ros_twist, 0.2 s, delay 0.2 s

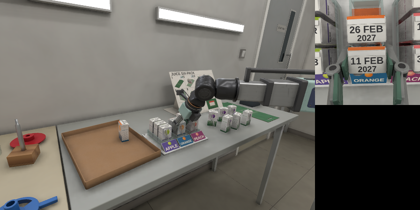R 453 -539 73, 1 -51 -86, -100 -1 0, 46. Base. Camera 906 -25 386, -52 -80 -31, -84 53 3

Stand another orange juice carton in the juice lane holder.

twist: {linear: {x: 0.000, y: 0.000, z: 0.000}, angular: {x: 0.00, y: 0.00, z: 0.00}}
gripper: {position: 0.068}
cmd_vel: {linear: {x: 0.000, y: 0.000}, angular: {z: 0.00}}
